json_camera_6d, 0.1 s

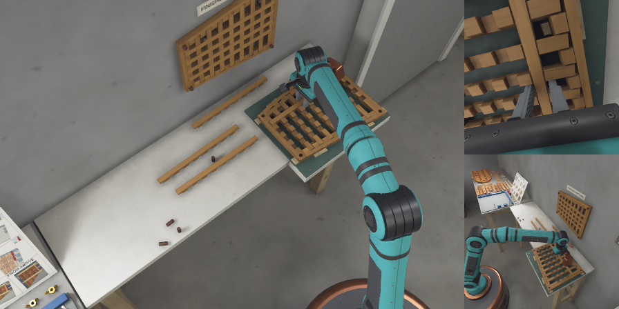R 247 -188 1661, 1 46 89, -61 -70 37, 25. Camera 1419, -1 -46 -89
{"arm": {"position": [0.247, -0.188, 1.661], "rotation": [-0.791, 0.547, -0.273, -0.611, -0.700, 0.370], "gripper": 0.025}}

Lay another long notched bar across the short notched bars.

{"arm": {"position": [0.246, -0.197, 1.642], "rotation": [-0.791, 0.547, -0.273, -0.611, -0.700, 0.370], "gripper": 0.025}}
